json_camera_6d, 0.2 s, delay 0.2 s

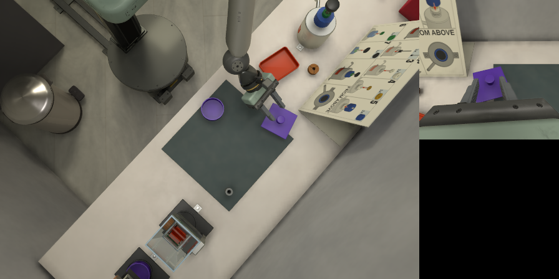R 214 -92 1023, 62 60 51, -62 77 -14, 44. Camera 1072, -1 -11 -99
{"arm": {"position": [0.214, -0.092, 1.023], "rotation": [0.474, 0.228, -0.851, -0.625, 0.768, -0.142], "gripper": 0.044}}

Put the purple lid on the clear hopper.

{"arm": {"position": [0.225, -0.079, 1.039], "rotation": [0.474, 0.217, -0.853, -0.625, 0.766, -0.152], "gripper": 0.044}}
